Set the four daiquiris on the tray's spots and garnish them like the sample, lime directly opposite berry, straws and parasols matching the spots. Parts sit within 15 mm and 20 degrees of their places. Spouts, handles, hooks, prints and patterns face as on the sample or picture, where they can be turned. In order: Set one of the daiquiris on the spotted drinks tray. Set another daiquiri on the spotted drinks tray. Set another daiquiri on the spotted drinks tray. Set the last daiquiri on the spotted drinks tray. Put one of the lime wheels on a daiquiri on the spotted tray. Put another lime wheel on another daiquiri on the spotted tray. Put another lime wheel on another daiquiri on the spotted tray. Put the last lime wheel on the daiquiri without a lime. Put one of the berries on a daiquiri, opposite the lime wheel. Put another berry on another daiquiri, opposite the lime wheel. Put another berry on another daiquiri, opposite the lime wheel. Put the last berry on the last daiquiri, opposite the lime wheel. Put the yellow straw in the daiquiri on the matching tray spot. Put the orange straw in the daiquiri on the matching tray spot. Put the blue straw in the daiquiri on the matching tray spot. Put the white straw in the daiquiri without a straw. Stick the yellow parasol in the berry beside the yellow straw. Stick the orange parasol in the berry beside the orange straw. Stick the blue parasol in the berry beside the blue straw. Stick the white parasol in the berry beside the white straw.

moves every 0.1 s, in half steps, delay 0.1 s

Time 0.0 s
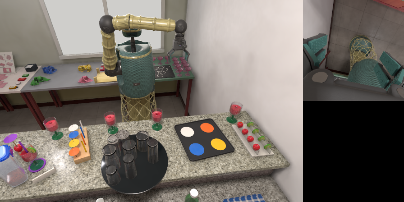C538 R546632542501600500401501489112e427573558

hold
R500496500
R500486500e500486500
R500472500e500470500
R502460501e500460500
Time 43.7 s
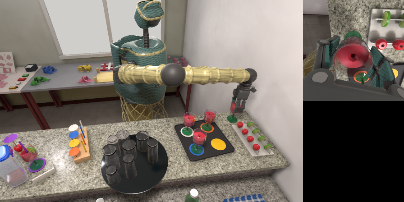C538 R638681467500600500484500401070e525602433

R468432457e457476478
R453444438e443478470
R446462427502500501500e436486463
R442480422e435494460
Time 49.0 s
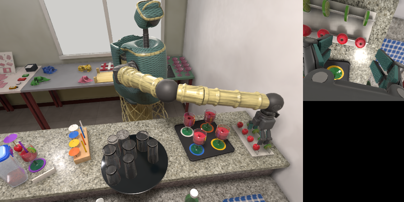C538 R644683405508600502504501400096e521618423

R578530487497490493500
R556530490
R532524494498498496500
R514514497
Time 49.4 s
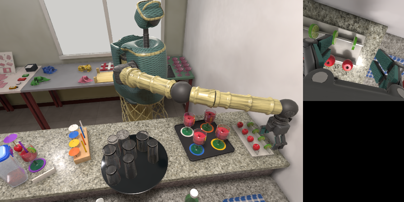C538 R661689403511599502511501401096e539630436

hold
hold
hold
hold
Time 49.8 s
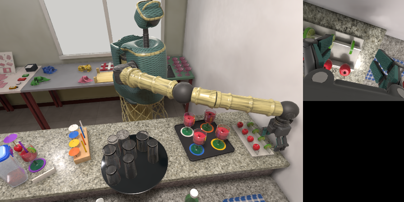C538 R662691402512599501511500401096e541632438

hold
R500500500500500500460
R500500500500500500460
R500500500500500500460
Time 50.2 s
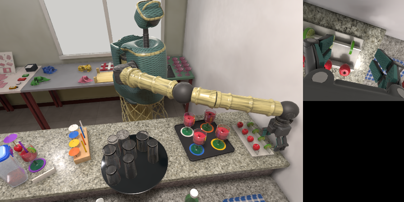C538 R662691402512599501511500401086e541632438

R500498500500500500460
R499498502500500500469
hold
hold
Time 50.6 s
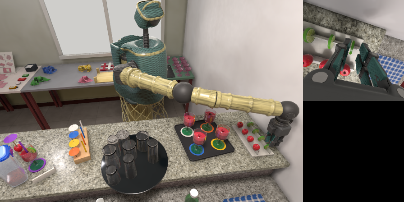C538 R662691402512599501511500401023e541632438

R500500500
R499504502
R500512504
R500520507
R500528504
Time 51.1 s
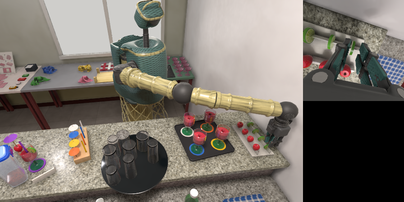C538 R662693403512599501511500401023e541632437

R499528502
R500524500
R502514501
hold
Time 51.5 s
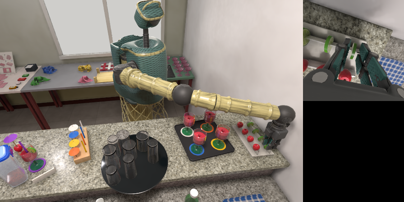C538 R662699403512599501511500401023e541634437

hold
hold
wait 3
R498500499
hold
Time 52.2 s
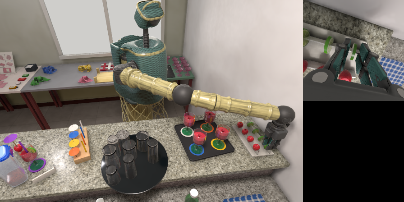C538 R663699403512599501511500401023e541635437

hold
hold
R499498502500500500477
hold
hold
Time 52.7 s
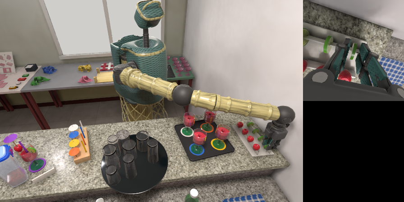C538 R662699403512599501511500401020e540635437

hold
R502498501
R502486501
R499470502
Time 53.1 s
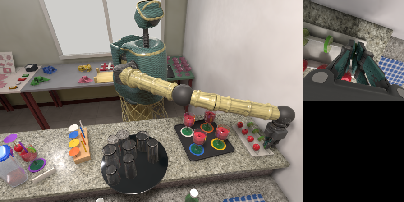C538 R662699403512599501511500401007e540634437

R496454502e495480497
R488444504e486474489
R469434512500498500500
R446428519
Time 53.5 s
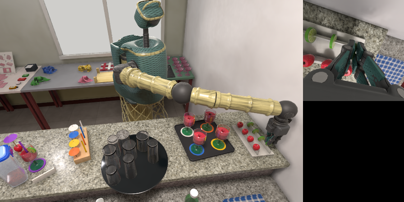C538 R661690404512599501511500401007e539630436

R426432525502496501500
R416442530502496501500e410442445
R415450532502496501500e409450449
R414456534e410454456
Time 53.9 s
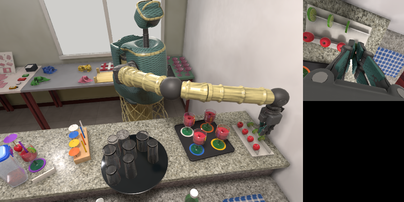C538 R647676409512599500513499401007e521615425

R411458534503496502500e411458462
R408462535e412462467
R405466536502496501500e412464472
R405470536502496501500e412468474
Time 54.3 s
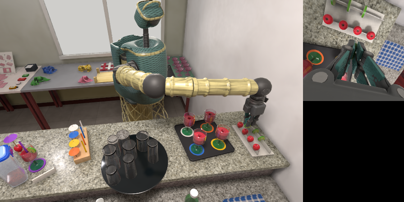C538 R628666417512599501515499401007e501605416

R405474536502496501500e413472477
R405478536501496503500e415476481
R404484538502496504500e416482484
R403488539503496502500e413486484
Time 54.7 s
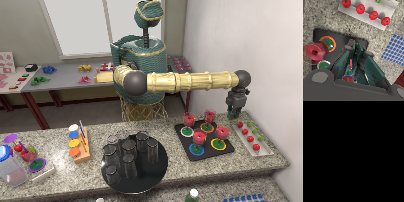C538 R607661425512599501518499402007e481599411

R402492538502496501500e412490486
R403496536e415492490
R403502536501496503500e418496492
R404504538e417498494
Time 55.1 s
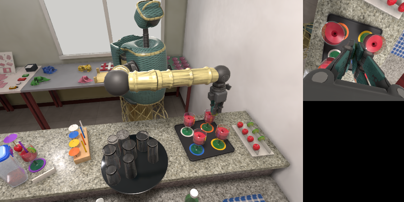C538 R586659433513599502521499402007e461596408

R413508536502496501500e423502495
R423512530e434506497
R445516520
R468518513
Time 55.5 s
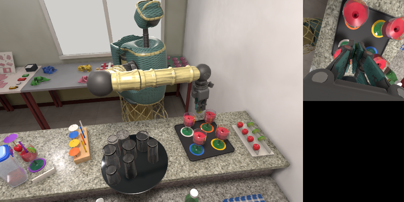C538 R566661441513599502523499403007e444596407

R489512507
hold
hold
R500500500
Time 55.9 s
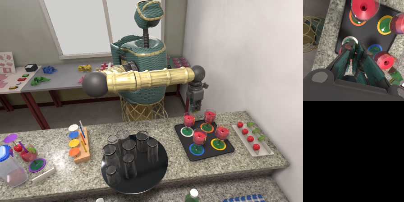C538 R562663442512599502523500403007e441597407

R500502500
R505514503
R507526507
R506530506
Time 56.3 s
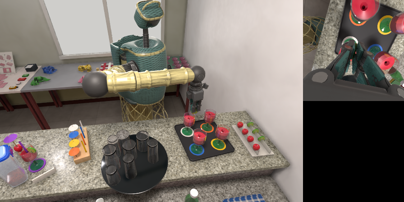C538 R562664443512599503523500403007e441597407

R503530502e507518493
R499528502
R497526501
R499516502
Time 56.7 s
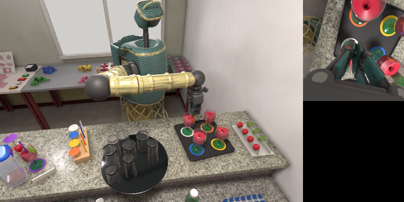C538 R563671443512599502523500403007e443600406

hold
hold
hold
R500506500502500501517
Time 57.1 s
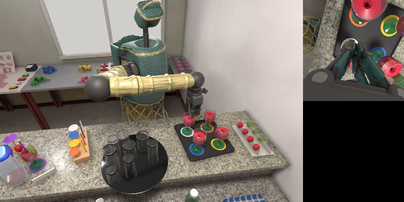C538 R563672443512599502523499403007e443600406

hold
hold
hold
hold
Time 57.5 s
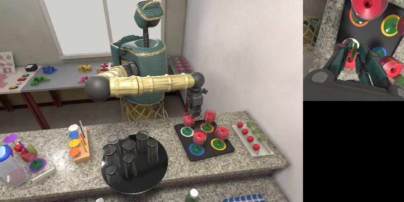C538 R563673443512599503523500403022e443600406

hold
R502494501
R502478501
R507464500
R521456496e513484506
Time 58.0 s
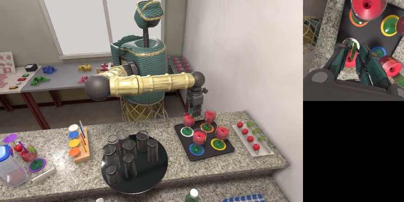C538 R563671443512599503523500403024e443599406

R544464489499500502500e540490503
R574480482498502503500e570490505
R594498478500504504500e589494508
R601508477501504503500e595502509
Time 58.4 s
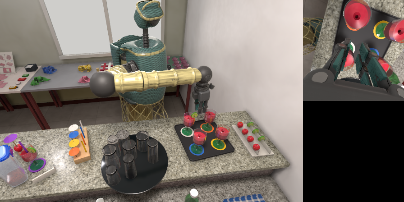C538 R572663441510599502523500403024e451596407

R601514477499504502500e597508510
R597516475498504503500e598510513
R597520475498504503500e596514516
R600524475499504502500e596518519
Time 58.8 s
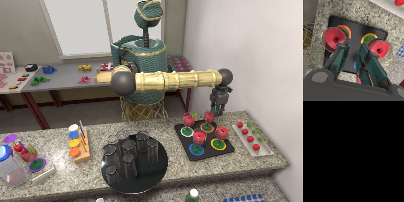C538 R594665435507600502520501402024e473598410

R600526475499504502500e594520523
R599526476497504501500e595524525
R596528477497504501500e593528529
R596530477498504503500e597536534
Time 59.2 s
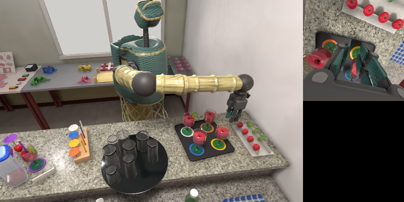C538 R616671429505600502517501401024e494602414

R596534477498504503500
R596536477497504501500
R595538476497504501500
R592538477497504501500e599554553
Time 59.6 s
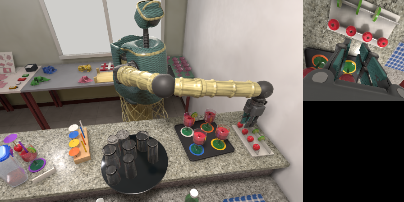C538 R637678424502600502514502401024e516611423

R588540479497504501500e595560559
R581542479497504501500e590558564
R562538484497502501500
R539530491
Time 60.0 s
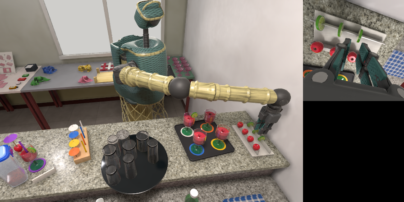C538 R656687419499600502511502401024e538623436

R518520494
R505508496
hold
hold
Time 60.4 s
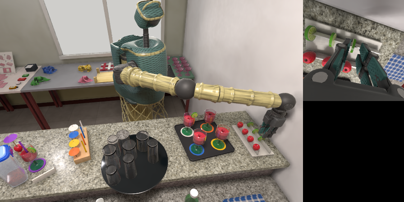C538 R661691417499600501511501401024e544628442

hold
R500514504
R500528504
R499534502
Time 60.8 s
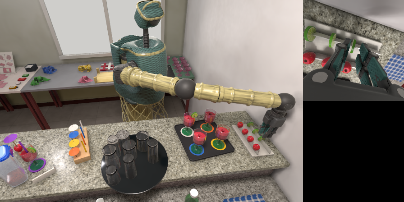C538 R661692418500600500511501401024e544629442

R500530500
R500518500
R499504502
hold
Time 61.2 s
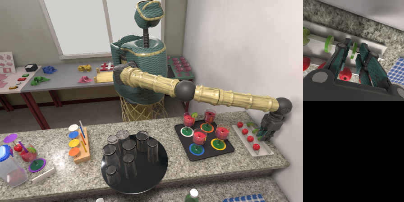C538 R661699418499600501511501401024e544631441

hold
R500500500500500500476
hold
hold
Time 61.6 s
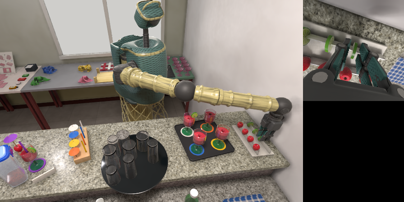C538 R661699418500600501511501401023e544631441

hold
R500496500
R500484500
R500468500
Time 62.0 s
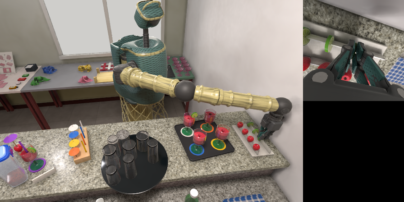C538 R661698418500600501511501401006e544631441

R494450501e495480497
R484438500
R463428496500498500500
R440420491
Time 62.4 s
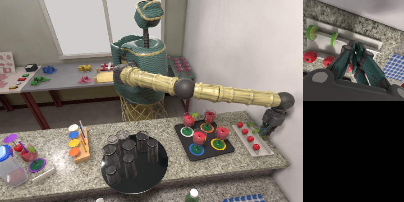C538 R660689418500600500511500401007e542626440

R419426490502496501500e417442440
R409436488502496501500
R404448488502496501500
R401452489502496501500e403454448
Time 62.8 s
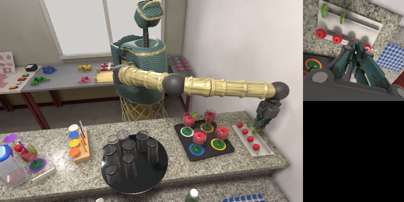C538 R644673416500600500514500401007e524612428

R400456490502496501500e403464452
R397462488502496501500e401464458
R393468486502494501500e397470461
R393474486e398478463
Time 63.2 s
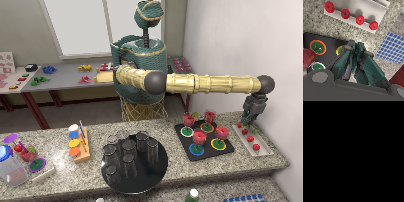C538 R622663414501600500517500401007e502602418

R392480488501496503500e396484467
R392486488501496503500e396488471
R391494487502496501500e392494474
R392500488502496501500e394500477
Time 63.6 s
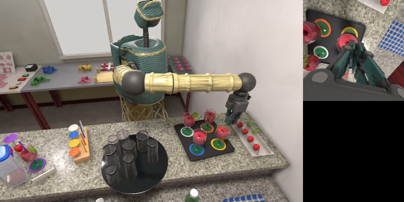C538 R598659411500600500520499402007e478598411

R400506488501496503500e403504483
R410514490501496503500e415508485
R436520494
R463520496
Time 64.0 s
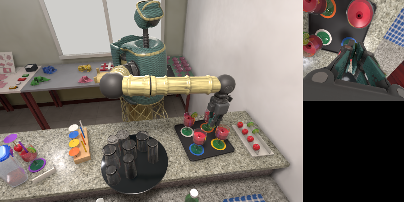C538 R576660409500600500523500403007e456599407

R485514498
hold
hold
hold
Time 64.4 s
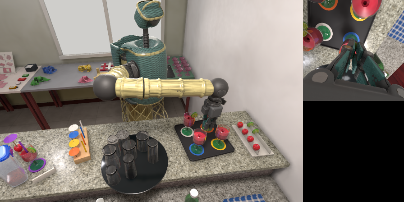C538 R571663408500600500523500403007e452600406

R501512506
R505526508
R506532506
R502532504e501516494
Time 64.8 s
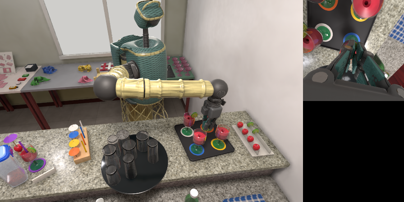C538 R572665409500600500523500403007e452600406

R499530502e498520492
R500524500
R500514500
hold
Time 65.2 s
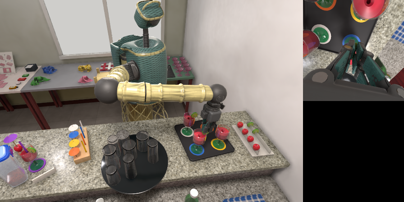C538 R572672409500600500523500403007e453603404

hold
R500504500500500500517
hold
hold
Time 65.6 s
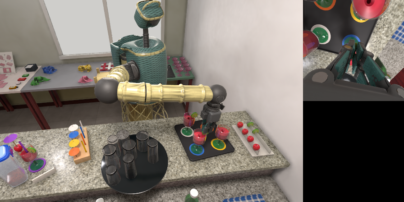C538 R572672409500600500523500403008e453603404

hold
R501490503
R502474501
R508462502
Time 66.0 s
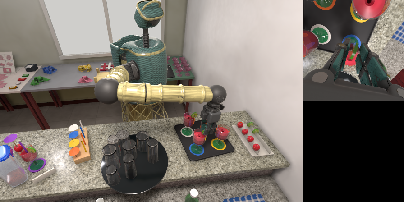C538 R572672409500600500523500403024e453603404

R519456507e516484508
R543464514e541488509
R575482520500502500500e573492512
R595500525500504500500e592496514
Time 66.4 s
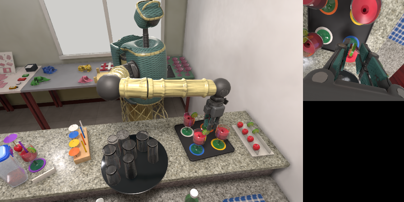C538 R577663410500600500523500403024e457600406

R602512529500504500500e599500518
R599518530498504499500e598506520
R597520529498506499500e597512522
R598524527e596516526
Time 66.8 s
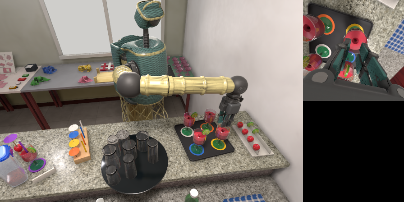C538 R598665416499600500520500402024e479600410

R599528526499504497500e594518530
R598532527499504497500e593522531
R595532528498504499500e593526536
R595534528498504499500e595532540
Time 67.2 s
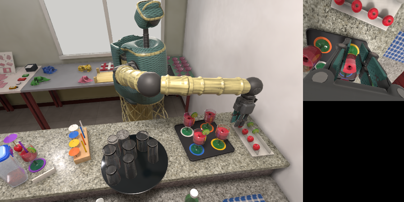C538 R619671421500600500517500401024e500604416

R596538526499504497500e592534542
R595540525499504497500e591536546
R590544525498504499500e588542552
R586544524498504499500e584544554
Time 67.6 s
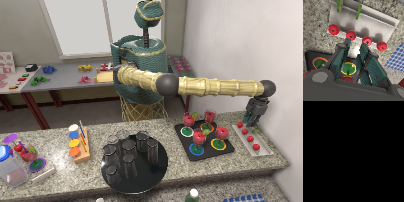C538 R641679427499600500514500401024e521612426

R578544522499504497500e575544550
R561540516499504497500
R537532509
R517522503
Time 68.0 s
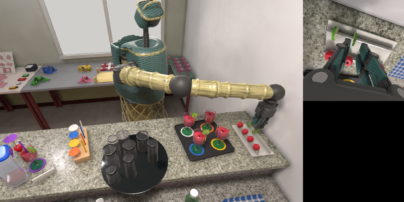C538 R657688432499600501511501401024e538621437

hold
R500500500
hold
hold
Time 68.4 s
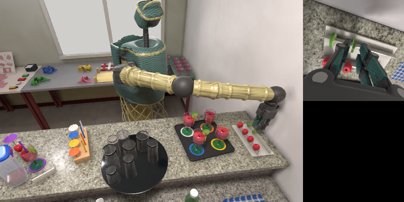C538 R660691432500600500511500401024e540623439

R500514500
R500530500
R500536500
R500530500
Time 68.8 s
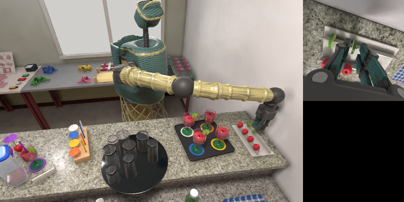C538 R660694432500600500511500401024e540624439

R499518502
hold
hold
hold
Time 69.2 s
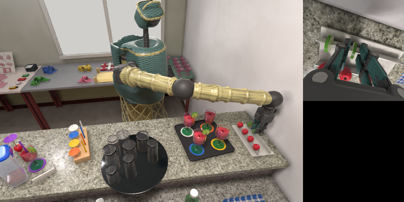C538 R660699432500600500511500401024e540626438

R500500500500500500476
hold
hold
hold
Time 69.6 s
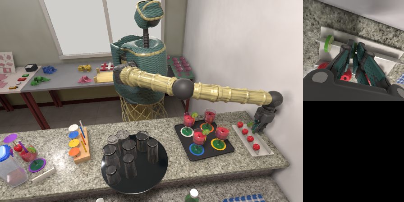C538 R660699432500600500511500401006e540626438

R500496500
R502484501e498500499
R499470502
R496452502
